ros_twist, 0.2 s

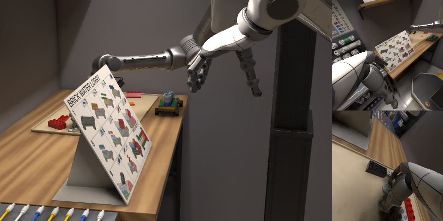R 613 -69 9, 13 -5 -99, 34 94 0, 24, tips 15 22 122, 17 76 123, 7 47 80, -11 43 71. L 30 500 345, -7 -33 -94, -98 19 0, 104, tips 9 10 133, 25 -112 135, 6 -113 135, -11 -113 131. Base. Camera -87 1430 578, 24 -92 -30, -97 -26 2

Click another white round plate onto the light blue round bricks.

right_twist: {linear: {x: 0.000, y: 0.000, z: -0.008}, angular: {x: 0.00, y: 0.00, z: 0.00}}
right_gripper: {position: 0.020}
right_thumb: {thumb_x: 0.003, thumb_y: 0.012, thumb_z: 0.000}
right_index: {index_x: 0.003, index_y: -0.016, index_z: 0.000}
right_middle: {middle_x: 0.000, middle_y: 0.000, middle_z: 0.000}
right_ring: {ring_x: 0.000, ring_y: 0.000, ring_z: 0.000}
left_twist: {linear: {x: 0.000, y: 0.000, z: 0.000}, angular: {x: 0.00, y: 0.00, z: 0.00}}
left_gripper: {position: 0.104}
left_thumb: {thumb_x: 0.000, thumb_y: 0.000, thumb_z: 0.000}
left_index: {index_x: 0.000, index_y: 0.000, index_z: 0.000}
left_middle: {middle_x: 0.000, middle_y: 0.000, middle_z: 0.000}
left_ring: {ring_x: 0.000, ring_y: 0.000, ring_z: 0.000}
cmd_vel: {linear: {x: 0.000, y: 0.000}, angular: {z: 0.00}}
